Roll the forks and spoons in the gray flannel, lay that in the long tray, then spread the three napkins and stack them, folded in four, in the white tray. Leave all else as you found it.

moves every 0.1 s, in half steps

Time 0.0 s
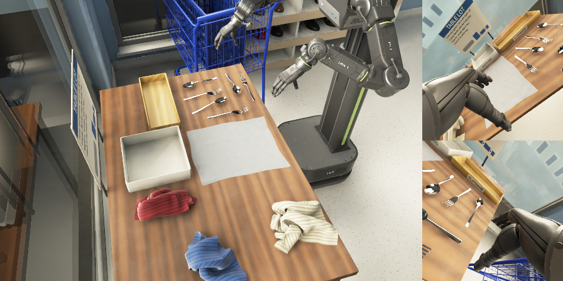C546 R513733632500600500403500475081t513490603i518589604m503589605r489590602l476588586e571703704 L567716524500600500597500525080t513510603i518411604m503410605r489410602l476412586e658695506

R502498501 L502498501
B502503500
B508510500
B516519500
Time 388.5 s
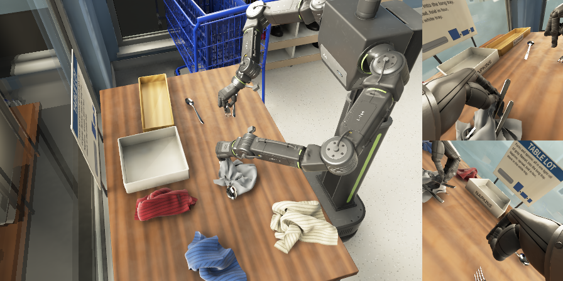C546 R509746528490599488410486459000t518537567i514540605m505536562r491534555l481532551e549685615 L508752475509591541596502473000t512462603i519459605m503462605r489462602l477461591e589691416

R498504544 L493506573t502486494e465508535
R498504544 L493506573e465508537
R498502544 L492506575t504486494
R498502544 L492506575
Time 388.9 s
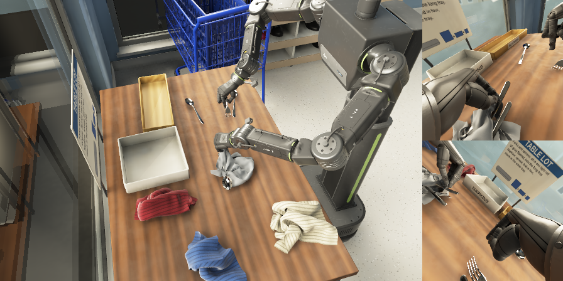C546 R508747537490599488410486459000t518537567i514540605m505536562r491534555l481532551e552683621 L506753489509591541596502473000t510463603i515458605m502461606r489462602l477461591e584692422

R498504544 L493506573
R497504541 L493506571500500500500
R498504537 L495506568
R498502533 L495504559
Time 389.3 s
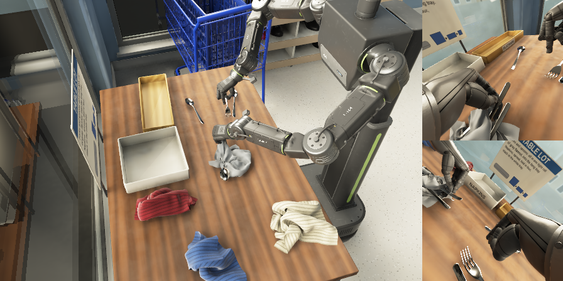C546 R508748544490599488410486459000t518537567i514540605m505536562r491534555l481532551e556681625 L505755500510591541596502473000t510463603i515458605m502461606r489462602l477461591e580695429

R500502525 L498504544
R500500519 L499502529t505484493i501514494m502506497
L501500517t504486494i501513495
hold
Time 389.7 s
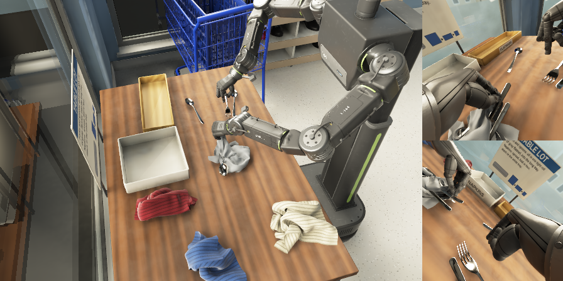C546 R507748547490599488410486459000t518537567i514540605m505536562r491534555l481532551e558680628 L504755506510591541596502473000t513463603i521460605m503461606r489462602l477461591e578697434

hold
Li495509496
L503498499
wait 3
R503498497 L503498497
L506498496
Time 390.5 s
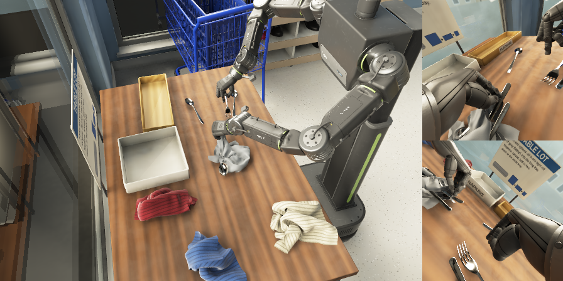C546 R507748547490599488410486459000t518537567i514540605m505536562r491534555l481532551e558680628 L504755506510591541596502473000t513463603i522461605m503461606r489462602l477461591e578697434

hold
hold
L503498499
hold
hold
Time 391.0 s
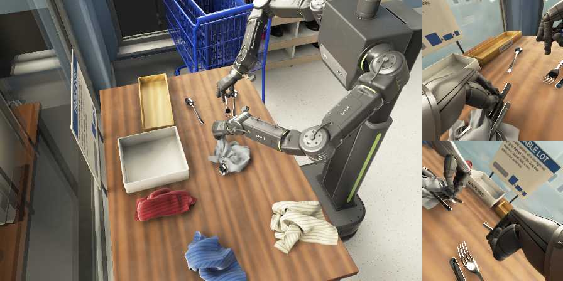C546 R507748546490599488410486459000t518537567i514540605m505536562r491534555l481532551e558680628 L505755505510591541596502473000t513463603i522461605m503461606r489462602l477461591e578697433

hold
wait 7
R502500494 L504496495
R504500489 L506492489500498500500
R504502480 L509486480500494500500
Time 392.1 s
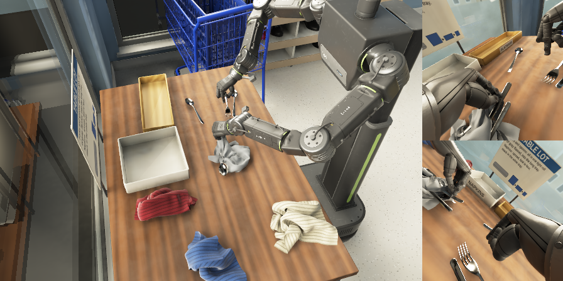C546 R507748546490599488410486459000t518537567i514540605m505536562r491534555l481532551e557680627 L505755504509591541597502474000t513463603i522461605m503461606r489462602l477461591e578696433

R505502472 L511480472500492500500
R506504464e479512474 L514476465500488500500
R506504456e475514468 L516476459500488500500e520488465
R507504447e473518462 L515478461500488500500
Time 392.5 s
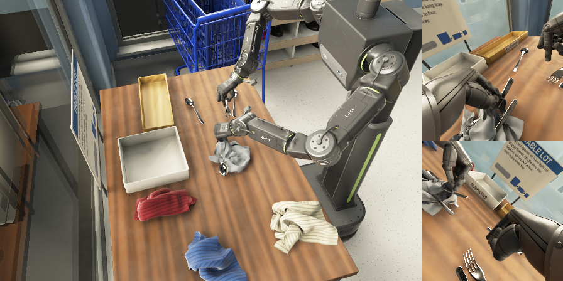C546 R508749540490599488410486459000t518537567i514540605m505536562r491534555l481532551e554682624 L506751499507591541598502480000t513463603i522461605m503461606r489462602l477461591e581696428

R507504441499502502500e473524455 L516482463500490500500
R508506437 L515488467500490500500
R507506433 L514494471500490500500
R508504431500502500500 L513498473502492501500
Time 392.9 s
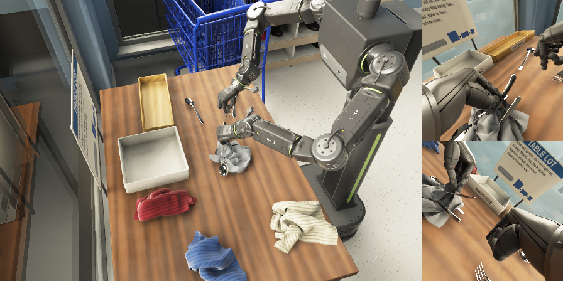C546 R509750529490599487410485460000t518537567i514540605m505536562r491534555l481532551e550686616 L508749493504591542599502486000t513463603i522461605m503461606r489462602l477461591e585695423

R509504429500504500500 L513498475500492500500
R509504429 L513498475500492500500
R508506431e475522435 L513496475500492500500
R506504437500502500500 L512498477500492500500
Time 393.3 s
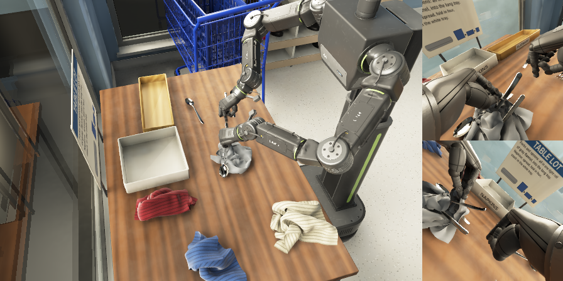C546 R510751517490599488409486461000t518537567i514540605m505536562r491534555l481532551e546691606 L510749489502591542600502491000t513463603i522461605m503461606r489462602l477461591e588695420

R505504445 L511498480500492500500
R506502458 L508498484
R506502470 L506498489
R503500484 L504498495500498500500
